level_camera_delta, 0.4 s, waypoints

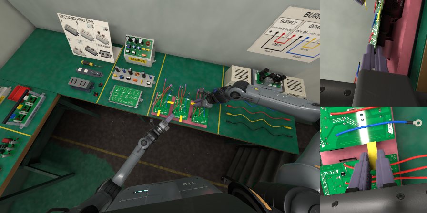R 256 714 259, -40 91 11, 24 -1 97, 14. L 89 761 180, 69 0 72, 0 100 0, 2. Base. Camera 818, 0 95 31, 100 0 0

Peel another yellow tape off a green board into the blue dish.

R613492548496500487486 L500500500500500500498 B500500500
